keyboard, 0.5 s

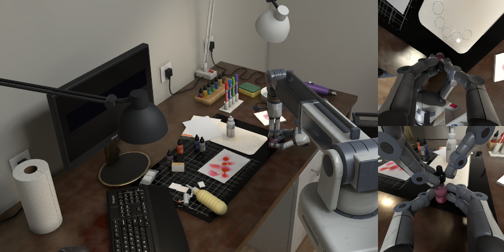R 301 1081 1524, -89 38 25, 27 0 96, 19, tips 0 -19 145, 12 18 146, -12 18 146. L 293 1036 1528, 0 100 0, 3 0 100, 10, tips 0 14 145, 12 -14 146, -12 -13 147. Camera 1113, -2 54 84, 100 4 0

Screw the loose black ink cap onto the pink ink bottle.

R> x15 L> d1 f8 s1 e11 x10
